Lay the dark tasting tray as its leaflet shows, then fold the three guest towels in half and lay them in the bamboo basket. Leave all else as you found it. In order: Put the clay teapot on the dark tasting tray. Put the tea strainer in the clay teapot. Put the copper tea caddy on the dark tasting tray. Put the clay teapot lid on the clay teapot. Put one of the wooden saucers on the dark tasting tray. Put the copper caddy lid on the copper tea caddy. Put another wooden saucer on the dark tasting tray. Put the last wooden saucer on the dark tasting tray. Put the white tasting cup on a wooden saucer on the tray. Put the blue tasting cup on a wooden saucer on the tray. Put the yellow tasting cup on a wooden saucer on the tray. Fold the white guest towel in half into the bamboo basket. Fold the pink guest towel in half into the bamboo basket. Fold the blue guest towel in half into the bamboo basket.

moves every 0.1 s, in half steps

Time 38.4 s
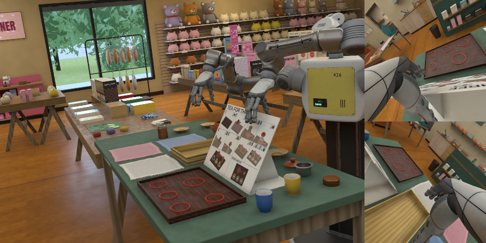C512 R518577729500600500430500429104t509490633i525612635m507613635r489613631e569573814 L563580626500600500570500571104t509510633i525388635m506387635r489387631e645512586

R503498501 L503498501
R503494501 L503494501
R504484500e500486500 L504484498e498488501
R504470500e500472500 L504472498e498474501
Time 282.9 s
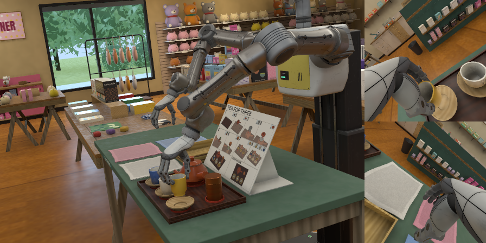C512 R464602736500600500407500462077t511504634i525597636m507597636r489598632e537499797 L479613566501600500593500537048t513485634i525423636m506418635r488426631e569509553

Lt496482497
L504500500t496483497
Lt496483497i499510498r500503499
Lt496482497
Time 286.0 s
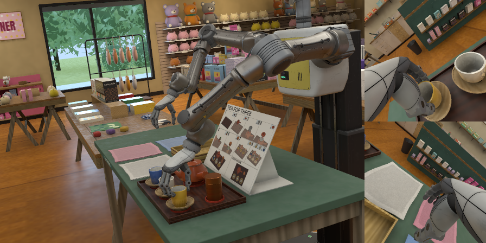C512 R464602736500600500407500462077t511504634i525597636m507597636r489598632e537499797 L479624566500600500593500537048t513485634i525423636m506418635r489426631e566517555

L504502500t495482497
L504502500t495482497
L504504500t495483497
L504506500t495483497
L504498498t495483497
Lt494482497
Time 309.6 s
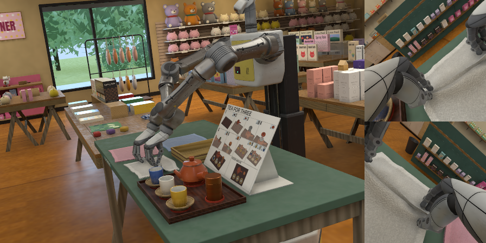C512 R436639713500600500410500457025t515529635i525570636m506570635r489569631e476543800 L452631670499600499595501530000t517461634i526447635m503447635r489449631e537521661

Rt500502500i500494500m500495500r500495500 Lt505461480
Rt500502499i500493500m500495500r500495500 Lt505461480
Ri500493499m500494499r500495500 Lt505461480
Ri500492499m500494499r500495500 Lt505461480
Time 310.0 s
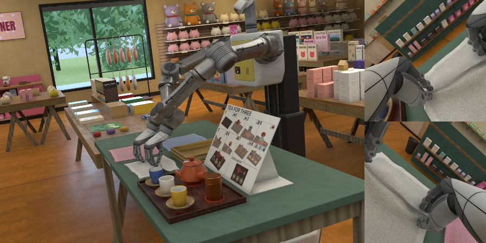C512 R435639713500600500410499457020t515528635i525565636m507565636r489563631e476543800 L452631670499600499595501530000t517461634i526447635m503447635r489449631e537521661

Ri500492499m500494499r500495500 Lt505461480
Rm500495500r500495500 Lt505461480
Ri499492499m500495500r500495500 Lt505461480
Ri499492499m500495500r500495500 Lt505461480
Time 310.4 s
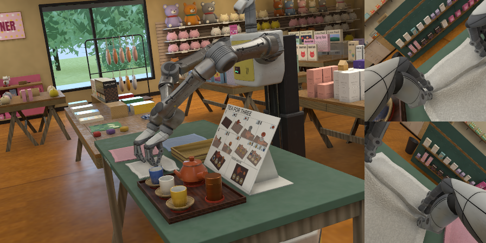C512 R435639713499600500410499457015t515529634i525560637m507560636r489557631e476543800 L452631670499600499595501530000t517461634i526447635m503447635r489449631e537521661

Ri499492499m500494500r500495500 Lt505461480
R504504505500500500500i499497499m500493499r500495500 Lt505461480
Rt501506499i499495498m500497498 Lt505461480
R504504505t502522494i497488495m499493496 Lt505461480
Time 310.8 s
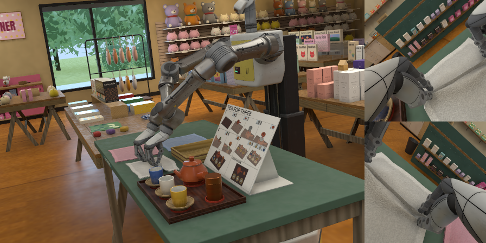C512 R435639713499600500410499457010t515529634i524553635m507558636r489552632e476543801 L452631670499600499595501530000t517461634i526447635m503447635r489449631e537521661

Rt504536487i496482492m499489494 Lt505461480
R503502503t506543481i495479489m499487493 Lt505461480
Rt505542481m499488494 Lt505461480
Rt505541481i494479489m498488494 Lt505461480
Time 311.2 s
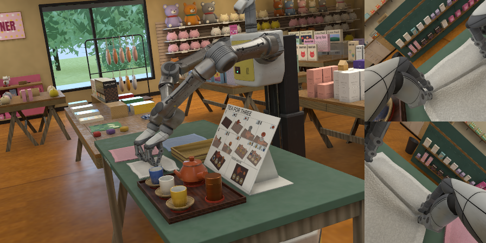C512 R436639713499600500410499457003t516534634i524552635m507555635r489551631e476544801 L452631670499600499595501530000t517461634i526447635m503447635r489449631e537521661

Rt505540481i494478488m498487494 L503498503t505461480
Rt505541481m499486493 Lt505461480
Rt505541480 Lt505461480
Rt505541480 Lt505461480
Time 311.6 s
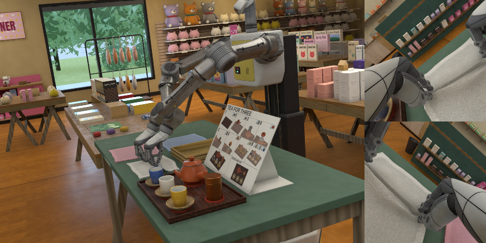C512 R436639713500600500410499457002t516535634i525552635m507554635r489551631e476544800 L452631670499600499595501530000t517461634i526447635m503447635r489449631e537521661

Rt505541480m498486493 Lt505461480
Rt505541480 Lt505461480
Rt505541480 Lt505461480
Rt505542480 Lt505461480
R502502504t505542480 Lt505461480
Rt506542480 Lt505461480
Rt506542480 Lt505461480
Rt506542480 Lt505461480
Rt506542480 Lt505461480
Rt503527490i496488494m497496497r500507500 Lt505461480
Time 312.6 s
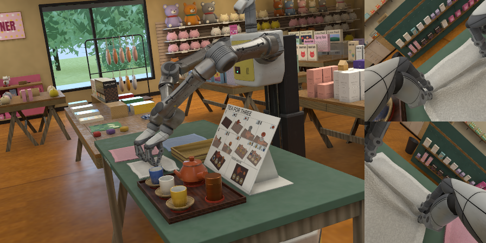C512 R436639713499600500410499457001t516535634i525552635m509554636r489551631e476543801 L452631670499600499595501530000t517461634i526447635m503447635r489449631e537521661

Rt501507501i500508502m499505500r500508500 Lt505461480
Rm498505500 Lt505461480
Rt501507500i503507502 Lt505461480
Ri501504501 Lt505461480
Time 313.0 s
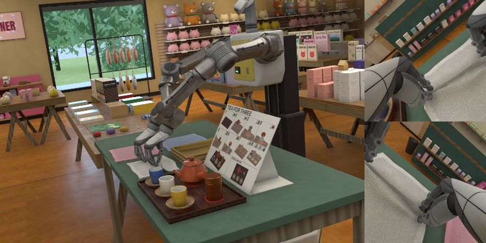C512 R436639713500600500410500457007t516536636i525560637m507560636r489559631e476543801 L452631670499600499595501530000t517461634i526447635m503447635r489449631e537521661

Ri501503500 Lt505461480
Ri501504500 Lt505461480
Ri500501500 Lt505461480
Ri500498499 Lt505461480
Lt505461480
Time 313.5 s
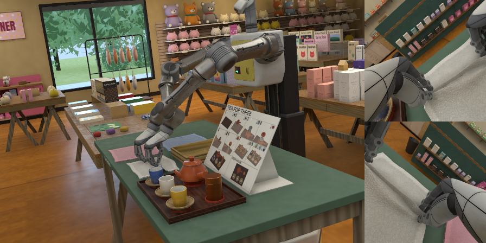C512 R436639713500600500410500457008t516536636i525560636m506560636r489559631e476543801 L452631670499600499595501530000t517461634i526447635m503447635r489449631e537521661

Lt505461480
Lt505461480
Lt505461480
Ri500497500m500498500r500499500 Lt505461480
Ri500494500m500495500r500495500 Lt505461480
Ri499493499m500494499 Lt505461480
Ri499493498m500493499r500495500 Lt505461480
